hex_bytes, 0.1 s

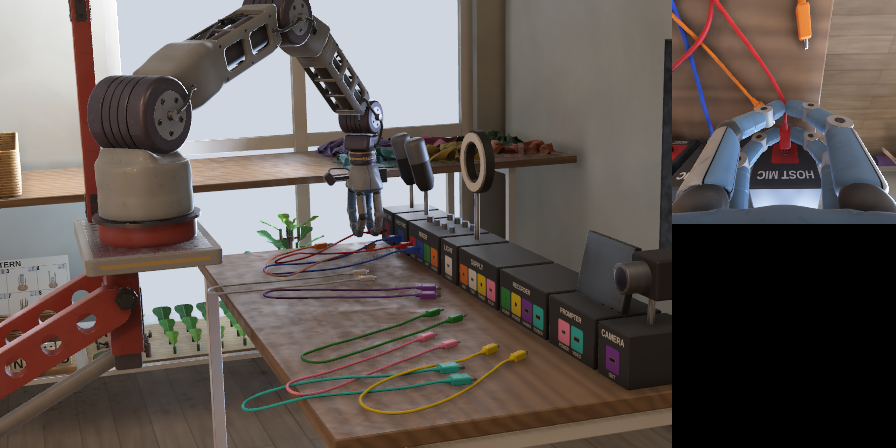R 50 490 2334, 2 100 1, -29 0 96, 0, tips 18 -6 145, 18 9 145, -18 12 146, -18 -10 146. Base. Camera 527, -1 20 98, 100 3 0

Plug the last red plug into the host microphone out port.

7E4803803800800800FFF800800800800800800800800800800800800800800800
